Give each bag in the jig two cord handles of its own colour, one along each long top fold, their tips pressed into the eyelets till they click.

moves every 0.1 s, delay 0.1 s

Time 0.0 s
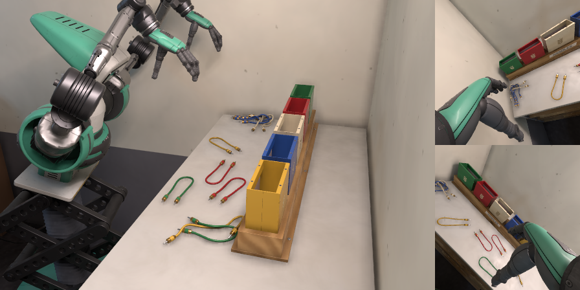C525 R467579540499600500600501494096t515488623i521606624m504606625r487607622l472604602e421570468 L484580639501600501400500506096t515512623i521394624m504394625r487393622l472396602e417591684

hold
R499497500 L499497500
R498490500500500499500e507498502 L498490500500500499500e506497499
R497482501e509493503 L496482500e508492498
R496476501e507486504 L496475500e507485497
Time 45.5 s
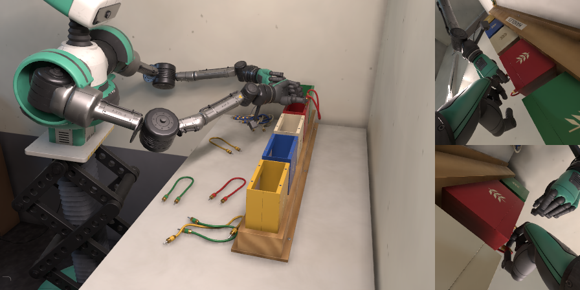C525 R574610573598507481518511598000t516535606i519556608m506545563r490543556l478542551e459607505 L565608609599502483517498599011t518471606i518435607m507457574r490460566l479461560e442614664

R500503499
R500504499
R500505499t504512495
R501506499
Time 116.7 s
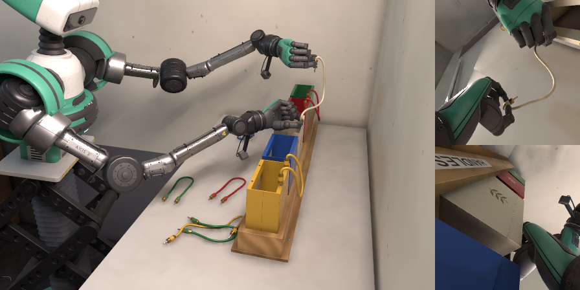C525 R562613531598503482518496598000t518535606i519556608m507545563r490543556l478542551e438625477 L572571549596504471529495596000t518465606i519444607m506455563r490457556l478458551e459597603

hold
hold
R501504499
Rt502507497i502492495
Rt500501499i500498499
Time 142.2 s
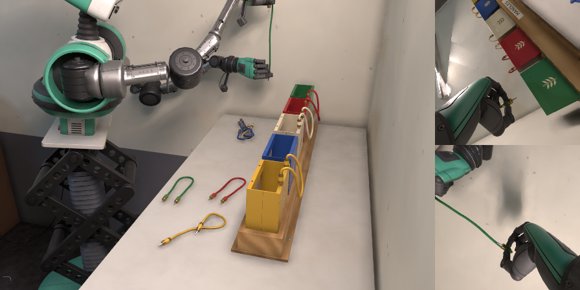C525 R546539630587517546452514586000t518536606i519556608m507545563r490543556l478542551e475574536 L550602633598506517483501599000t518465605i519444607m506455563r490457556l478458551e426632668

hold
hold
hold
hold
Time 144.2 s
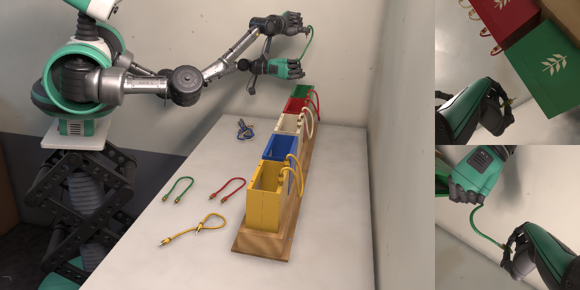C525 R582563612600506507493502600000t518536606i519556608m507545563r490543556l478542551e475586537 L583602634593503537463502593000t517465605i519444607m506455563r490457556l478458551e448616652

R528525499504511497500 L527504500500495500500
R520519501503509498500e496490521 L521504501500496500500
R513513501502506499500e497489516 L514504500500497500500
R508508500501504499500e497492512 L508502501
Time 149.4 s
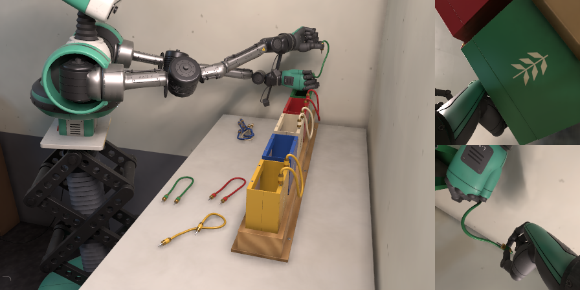C525 R592573612600503492508498600000t518535606i519556608m507545563r490543556l478542551e473583547 L593612635590503543457503590000t517464605i519444607m506455563r490457556l478458551e457598650

hold
hold
hold
R501501501 Lt502488494i502512493r500500501l500500501
L499504500500500501500t502495498i501504497m500501504r500501502
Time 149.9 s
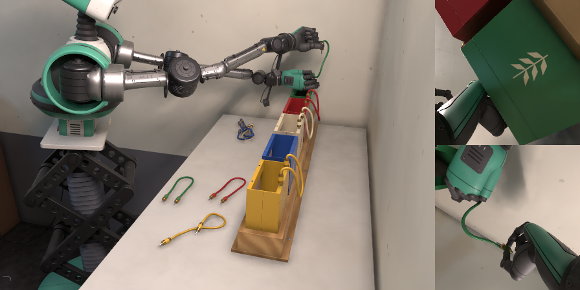C525 R592573612600503492508497600000t518535606i519556608m507545563r490543556l478542551e473583547 L593612635590503543457503590000t517464605i519444607m506455563r490457556l478458551e457598650

L498503498499500502500t501503500i499495499m500500507r500501505l501501504
L497502497499501504500t501507502i498491500m500501510r500502505l501504506
L495499495498502505500t501508502i498491500l501502507e494519495
L494495497498502506500i499494501r500500502l500501504e494520492
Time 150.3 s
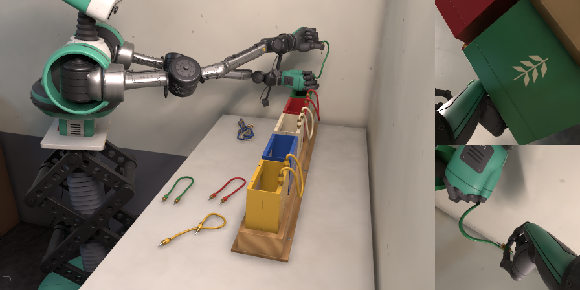C525 R593573612600503492508498600000t518535606i519556608m507545563r490543556l478542551e473582547 L592613635591507542458503591007t517469606i519438607m506456572r490459561l479461556e455604649

L493496501497501507500t500501500i499499500m500500502r500500502e495515494
L493496501497501507500r500500502l500500501
L493496499497501507500r500500502
L493497498497501507500r500500502
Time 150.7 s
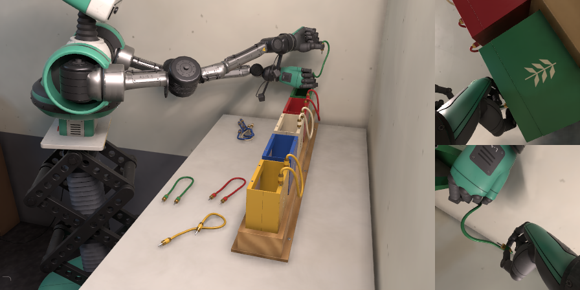C525 R592573612600503492508498600000t518535606i519556608m507545563r490543556l478542551e473582547 L589612634590518539460502592011t517472607i517435608m506457574r490459563l478461559e454608648

L493497496497501506500
L492496495498501505500
L491495495499501503500r500501501
L490496496
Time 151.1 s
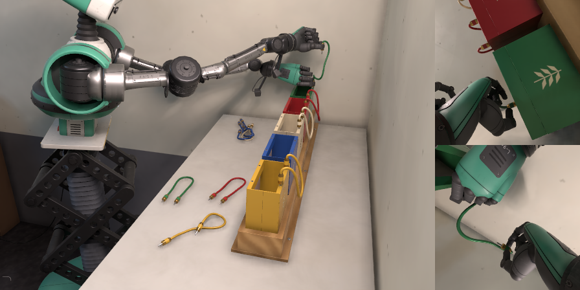C525 R593573612600503492508498600000t518535606i519556608m507545563r490543556l478542551e473582547 L586611632589526537461502592011t517471607i517435608m506457574r490459565l478461559e453610649

L492497497
L495498498
L498498498
hold
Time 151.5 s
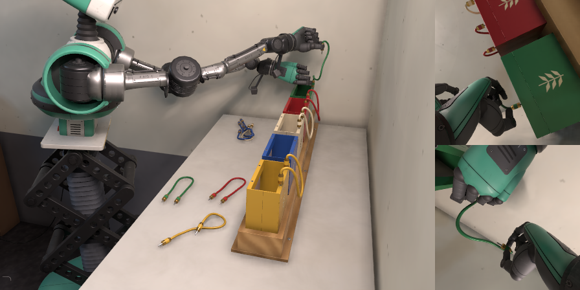C525 R593573612600503492508498600000t518535606i519556608m507545563r490543556l478542551e473582547 L584610631589527537461503592011t517471607i517435608m506457574r490460566l478461559e451612650

hold
hold
hold
hold
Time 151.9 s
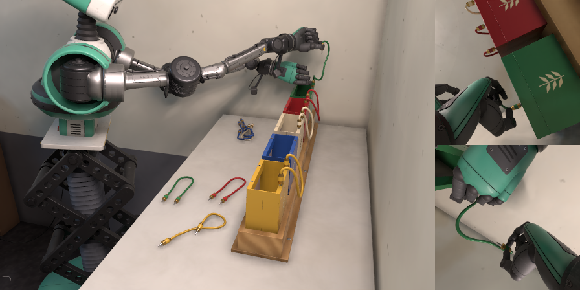C525 R593573612600503492508498600000t518535606i519556608m507545563r490543556l478542551e473582547 L584610631589527537461503592011t517471607i517435608m506457574r490460566l478461559e451612650

hold
hold
hold
L498499500
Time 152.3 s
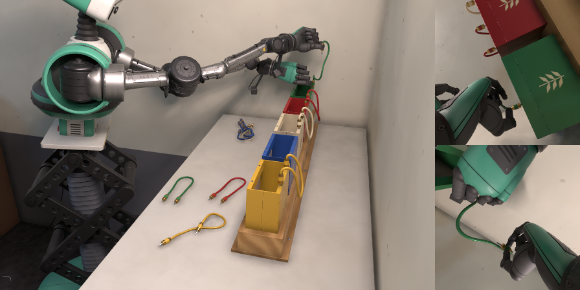C525 R593573612600503492508498600000t518535606i519556608m507545563r490543556l478542551e473582547 L584610631589527537461503592011t517471607i517435608m506457574r490460566l478461559e451612650

L489497498
R499501500 L479494496e488514514
R497509501 L469490500
R495519502e501515492 L464486506
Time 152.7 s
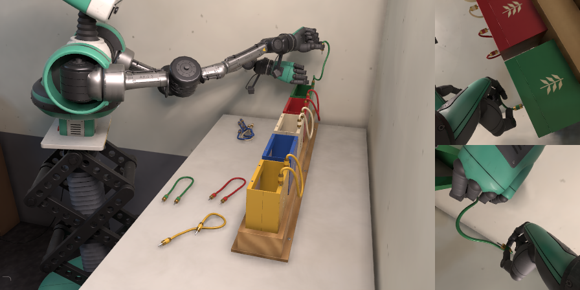C525 R592574612600503492508498600000t518535606i519556608m507545563r490543556l478542551e473584547 L578608630589527537461503592011t517471607i517435608m506457574r490460566l478461559e447617655

R493531503e501522489 L465483515
R491539504e499526490 L470481522
R491545504e497527493 L477483524
R492544504499501500500t502512495e496524496 L483485522
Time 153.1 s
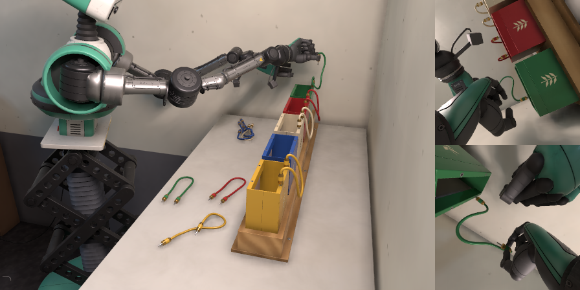C525 R589587614600503492508498600000t518535606i519556608m507545563r490543556l478542551e472594543 L564601636589527537461503592011t517471607i517435608m506457574r490460566l478461559e439622664

R494538503e496520499 L489489517
R496529502e496515502 L493493511
R498519501 L497496506
R499513500500500501500
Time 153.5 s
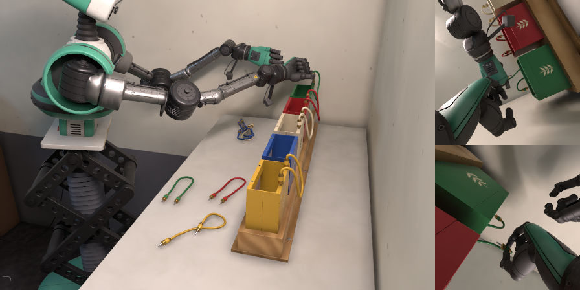C525 R587602615600503491509499600000t518535607i519556608m507545563r490543556l478542551e471601543 L560597643589527537461503592011t517471607i517435608m506457574r490460566l478461559e437621668

hold
hold
R500500500
hold
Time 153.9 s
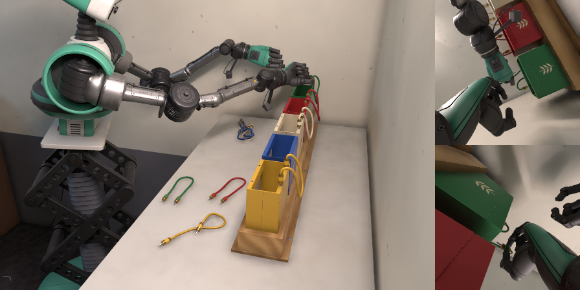C525 R587605615600504491509499600000t518535607i519556608m507545563r490543556l478542551e470601544 L560597643589527537461503592011t517471607i517435608m506457574r490460566l478461559e437621668

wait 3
R500500499
R499502499
R499505499
R499505499
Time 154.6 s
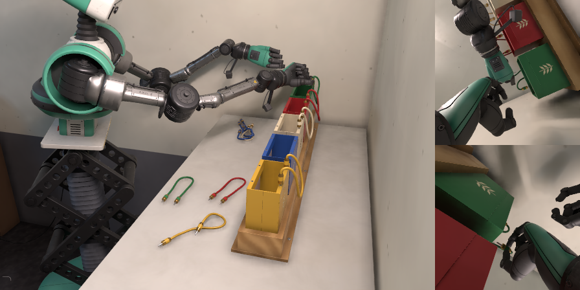C525 R587606614600504491509499600000t518535607i519556608m507545563r490543556l478542551e470602544 L560597643589527537461503592011t517471607i517435608m506457574r490460566l478461559e437621668

R499505499t501513493
R498505499
R498505499
R499505499
